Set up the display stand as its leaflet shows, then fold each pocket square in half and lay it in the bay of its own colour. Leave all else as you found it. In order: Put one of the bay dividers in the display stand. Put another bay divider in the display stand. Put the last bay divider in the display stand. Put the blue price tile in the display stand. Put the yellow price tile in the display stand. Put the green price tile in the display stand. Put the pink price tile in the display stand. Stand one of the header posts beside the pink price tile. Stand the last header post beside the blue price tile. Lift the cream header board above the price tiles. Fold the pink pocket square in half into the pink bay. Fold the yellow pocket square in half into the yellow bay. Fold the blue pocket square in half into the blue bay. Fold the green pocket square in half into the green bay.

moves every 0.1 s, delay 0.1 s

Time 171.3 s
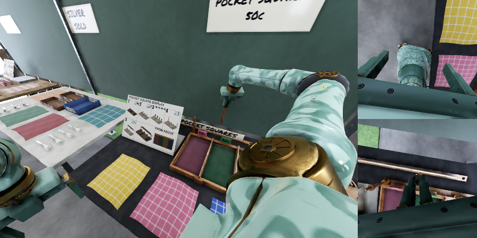C535 R573590413503594534600500492009e595531328 L418598278500600500563500577110e390541212 E450535

R537500476499505500500e516488475
R537500476499505500500
R537501476500505500500
R537501476500505500500
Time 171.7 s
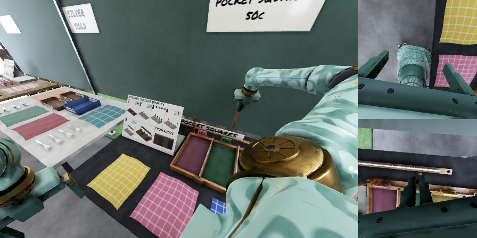C535 R590590402505594534599500484009e602524316 L418597278500600500563500577110e390541212 E450535

R537500476499505500500
R537500476499505500500
R536501475500505500500e511499475
R536501474500505500500
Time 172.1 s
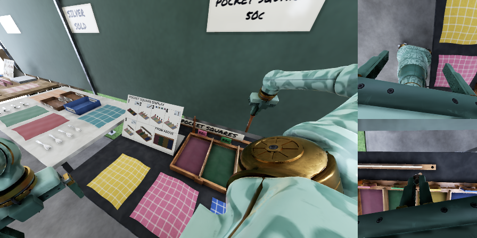C535 R606590392508594533597500477009e607520306 L418597278500600500563500577110e390541212 E450535

R536502474500504500500
R535502474500504500500
R534502474499504500500
R534503473499503500500
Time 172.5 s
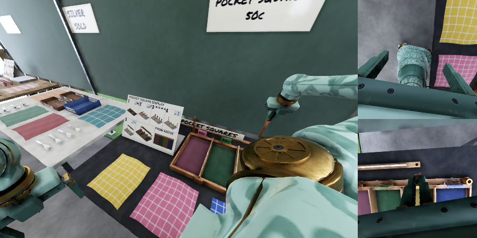C535 R622591381510594533596501471009e611520294 L418597278500600500563500577110e390541212 E450535

R534503472500503500500e507507476
R534503472500504499500e507508476
R534503472500504499500
R533504473500504500500
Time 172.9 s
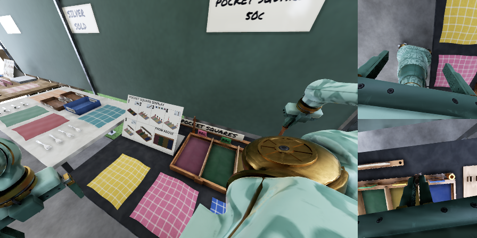C535 R637593369512594532594500466009e614523284 L418598278500600500563500577110e390541212 E450535

R533503473500503500500
R532503474499503500500
R529503476499503500500e501504489
R526503479500503500500e498492496
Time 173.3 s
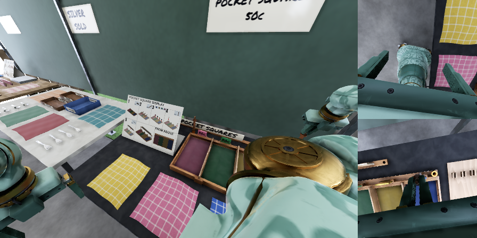C535 R649595358513594532592500462009e615527276 L418598278500600500563500577110e390541212 E450535

R521502483500503500500e496486501
R516500486e497489502
R511500490500501500500e498494501
R507500494500501500500e499497500
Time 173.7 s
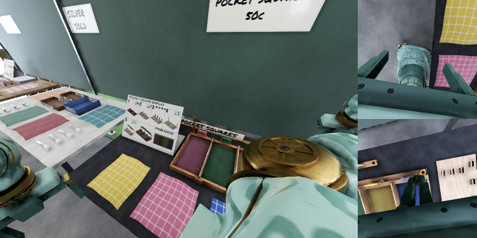C535 R660595350514594531591500458009e615523275 L418598278500600500563500577110e390541212 E450535

hold
hold
hold
hold
R501505500
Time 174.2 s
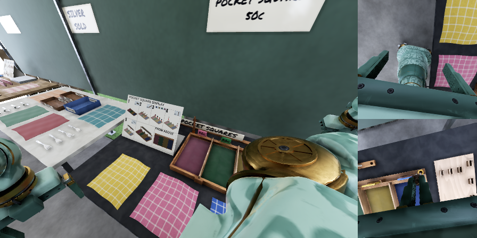C535 R661596349515594531590500457009e614522275 L418598278500600500563500577110e390541212 E450535

R501510501
R501513502
R501515501
R501514501
